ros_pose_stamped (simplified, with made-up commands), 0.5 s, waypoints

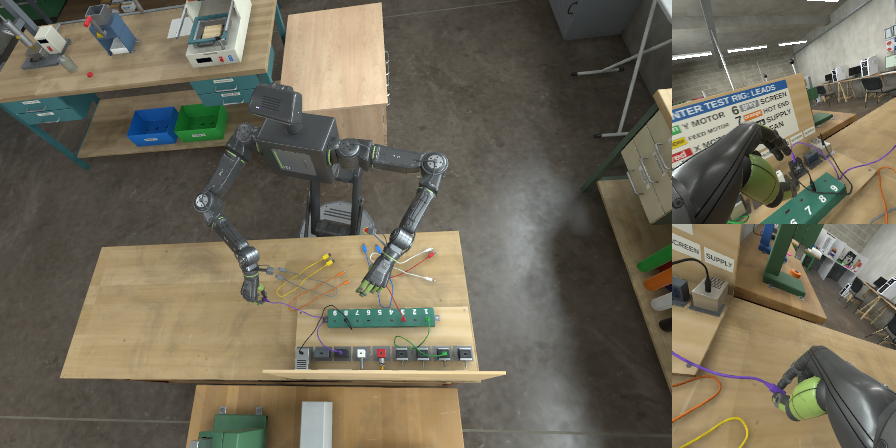R 610 -26 73, 2 18 -98, 99 -11 0, 0, tips 16 37 124, 16 57 125, 7 45 63, -10 43 56, -22 42 51. L 495 383 230, 43 -45 -78, -88 -1 -48, 35, tips 15 -22 125, 24 -71 126, 6 -72 125, -10 -40 66, -21 -39 60. Base. Camera 818 578 1492, -38 -26 -89, -29 95 -15
right_pose: {position: {x: 0.6096, y: -0.0258, z: 0.0729}, orientation: {x: -0.741, y: -0.665, z: -0.065, w: 0.061}}
right_gripper: {position: 0.0000}
right_thumb: {thumb_x: 0.0163, thumb_y: 0.0369, thumb_z: 0.1242}
right_index: {index_x: 0.0163, index_y: 0.0573, index_z: 0.1250}
right_middle: {middle_x: 0.0066, middle_y: 0.0454, middle_z: 0.0629}
right_ring: {ring_x: -0.0105, ring_y: 0.0425, ring_z: 0.0558}
right_little: {little_x: -0.0220, little_y: 0.0419, little_z: 0.0510}
left_pose: {position: {x: 0.4952, y: 0.3829, z: 0.2298}, orientation: {x: -0.628, y: 0.705, z: -0.328, w: 0.013}}
left_gripper: {position: 0.0347}
left_thumb: {thumb_x: 0.0153, thumb_y: -0.0218, thumb_z: 0.1246}
left_index: {index_x: 0.0236, index_y: -0.0713, index_z: 0.1256}
left_middle: {middle_x: 0.0065, middle_y: -0.0718, middle_z: 0.1254}
left_ring: {ring_x: -0.0101, ring_y: -0.0402, ring_z: 0.0660}
left_little: {little_x: -0.0212, little_y: -0.0387, little_z: 0.0600}
base: {forward: 0.0000, left: 0.0000, turn_left: 0.000}

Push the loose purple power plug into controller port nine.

right_pose: {position: {x: 0.6034, y: -0.0180, z: 0.1003}, orientation: {x: -0.718, y: -0.682, z: -0.088, w: 0.108}}
right_thumb: {thumb_x: 0.0182, thumb_y: 0.0500, thumb_z: 0.1199}
right_index: {index_x: 0.0183, index_y: 0.0446, index_z: 0.1201}
right_middle: {middle_x: 0.0065, middle_y: 0.0448, middle_z: 0.0631}
right_ring: {ring_x: -0.0107, ring_y: 0.0428, ring_z: 0.0554}
right_little: {little_x: -0.0214, little_y: 0.0413, little_z: 0.0511}
left_pose: {position: {x: 0.4964, y: 0.3474, z: 0.2272}, orientation: {x: -0.623, y: 0.726, z: -0.291, w: 0.028}}
left_gripper: {position: 0.0285}
left_thumb: {thumb_x: 0.0153, thumb_y: -0.0241, thumb_z: 0.1245}
left_index: {index_x: 0.0236, index_y: -0.0689, index_z: 0.1257}
left_middle: {middle_x: 0.0065, middle_y: -0.0706, middle_z: 0.1254}
left_ring: {ring_x: -0.0091, ring_y: -0.0402, ring_z: 0.0660}
left_little: {little_x: -0.0212, little_y: -0.0387, little_z: 0.0590}
base: {forward: 0.0000, left: -0.0001, turn_left: 0.000}
